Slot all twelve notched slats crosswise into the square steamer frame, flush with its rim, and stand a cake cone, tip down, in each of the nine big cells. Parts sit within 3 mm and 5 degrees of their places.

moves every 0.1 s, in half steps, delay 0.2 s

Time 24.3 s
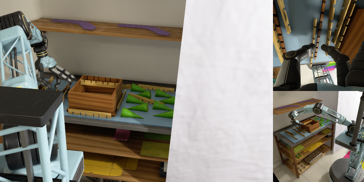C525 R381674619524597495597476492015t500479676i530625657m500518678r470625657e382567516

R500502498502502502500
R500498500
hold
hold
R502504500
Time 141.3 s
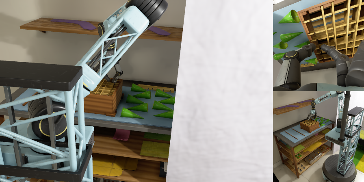C525 R472653605507599508413502549015t500480676i530623658m500518678r470624657e508537502

R608528562524550482500e483506534
R608530560524548482500e486512538
R608532560524546482500e486518544
R608536558527544483500e488524545
R608538556529540483500e492530547
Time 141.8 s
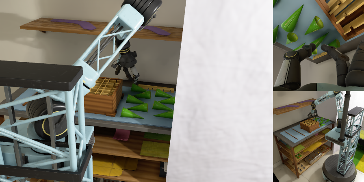C525 R501660622528594517446500584015t500480676i530623659m500518678r470624657e504539510

R608540556528540481500e497538551
R608536556529538483500e501546552
R608536558529538485500e505552550
R610530558529536487500e507560550
R608524560525534490500e509566549
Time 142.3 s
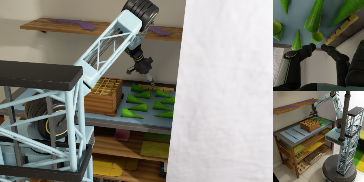C525 R531669637549584523481484597015t500480676i530623659m500518678r470624657e504549523

R596516555521530492500e508566545
R581512548517526492500e506560540
R558508535514520495500
R536506523508512497500
R517502510504504498500
